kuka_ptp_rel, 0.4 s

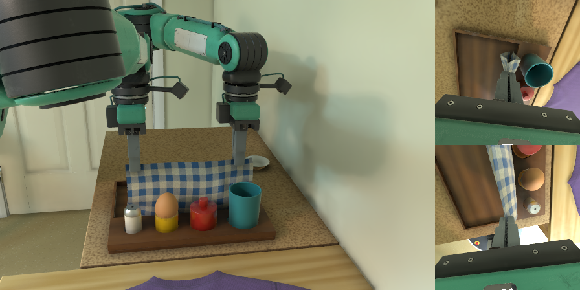R joints 111 38 -106 127 -79 83 -95, 432 -140 121, 1 -9 -100, 1 -100 9, 2. L joints 96 -2 -93 64 99 -86 67, 636 -137 120, -1 -8 -100, 1 -100 8, 2. Torso joints 511. Base. Camera 456 -858 462, 17 90 -39, 98 -17 3

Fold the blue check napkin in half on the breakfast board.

R: PTP_REL {A1 -2.02, A2 -12.12, A3 -3.40, A4 -4.51, A5 -1.63, A6 3.06, A7 6.75}
R: GRIP(4.7)
L: PTP_REL {A1 -4.27, A2 10.10, A3 0.80, A4 10.49, A5 -1.15, A6 9.91, A7 -0.18}
L: GRIP(4.6)
